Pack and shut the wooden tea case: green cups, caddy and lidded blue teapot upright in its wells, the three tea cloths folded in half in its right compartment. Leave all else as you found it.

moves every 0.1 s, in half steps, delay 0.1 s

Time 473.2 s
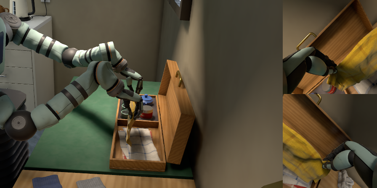C523 R503629495514599508599486501000t513530606i519542605m502542606e419622452 L503629542513599493401513500000t514467606i520458605m504460606e426614598

hold
hold
hold
hold
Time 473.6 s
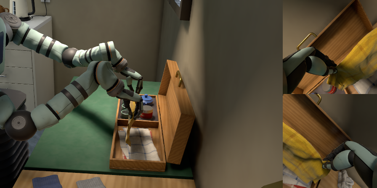C523 R503629495514599508599486501000t513530606i519542605m502542606e419622452 L503629542513599493401513500000t514467606i520458605m504460606e426613598

hold
hold
hold
hold
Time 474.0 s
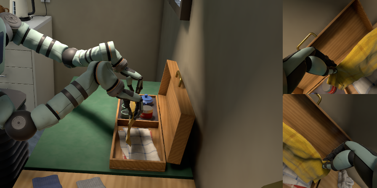C523 R503629495514599508599486501000t513530606i519542605m502542606e419622452 L503629542513599493401513500000t514467606i520458605m504460606e426613598

hold
R498496500499500496500 L498496500501500496500
R498494500499500492500 L498496500501500494500
R500494500498500488500 L498494502500500488500
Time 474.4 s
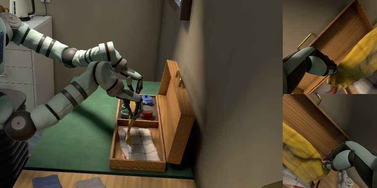C523 R503629495517598507599483501000t513530606i519542605m502542606e418622452 L503629542516599493401516500000t514467606i520458605m504460606e425614598

R502494502499500484500 L500494502499500482500
R504492501500500478500 L502494502498500478500
R504494499500500476500 L504494501500500476500
R504494499500498474500 L504494501500498476500
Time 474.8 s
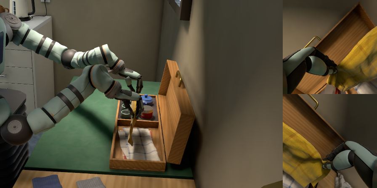C523 R505628495532595507595468501000t513530606i519542605m502542606e415625450 L504628542531595493405531500000t514467606i520458605m504460606e424617601

R504494499500500474500 L504494501500498474500
R504494501500500476500 L504494501500500474500
R504494501500500476500e486510488 L502496502500500474500
R504494501500500474500 L504494501500500474500
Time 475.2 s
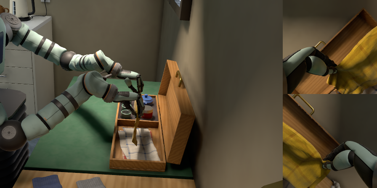C523 R507627495549587508587450501000t513530606i519542605m502541606e412629447 L506628543550587494413550499000t514467606i520458605m504460606e421620604

R504496501500500474500 L504494501500500474500
R504496499500500476500 L504496501500500478500
R504496499499500480500 L502496502501500480500e497502507
R502496502500500486500 L502496502500500486500
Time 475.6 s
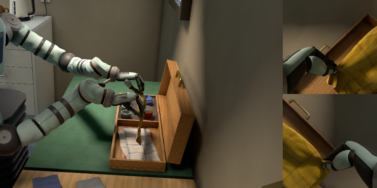C523 R509627495564576507577436502000t513530606i519542605m502541606e408632446 L508627543564577494423564499000t514467606i520458605m504460606e420622606

R500496502501500492500 L500496502501500492500
hold
L498496500500500498500
hold
